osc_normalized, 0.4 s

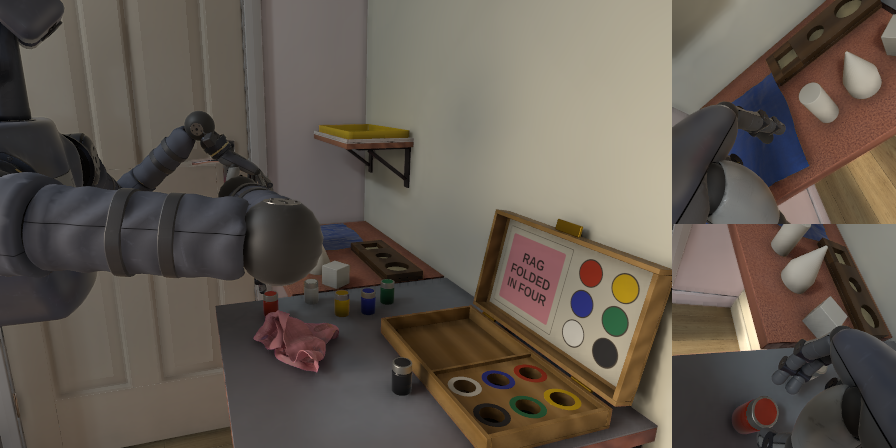R 434 92 855, 0 0 -100, 65 76 0, 38, tips 15 20 124, 23 74 126, 6 73 125, -10 40 66, -21 39 60. L 431 431 950, 0 0 -100, -100 0 0, 96, tips 15 12 123, 23 -106 124, 6 -106 125, -10 -40 67, -21 -39 60. Base. Camera 307 -790 1216, 28 92 -26, 96 -29 0

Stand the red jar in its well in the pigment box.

[0.000, 0.000, -0.144, 0.000, 0.000, 0.000, 0.20, 0.000, 0.000, 0.000, 0.000, 0.000, 0.000, 0.000, 0.000, 0.000, 0.000, 0.000, 0.000, 0.000, 0.000, 0.000, 0.000, 0.000, 0.000, 0.000, 0.000, 0.000, -1.00, 0.000, 0.000, 0.000, 0.000, 0.000, 0.000, 0.000, 0.000, 0.000, 0.000, 0.000, 0.000, 0.000, 0.000, 0.000, 0.000, 0.000, 0.000]
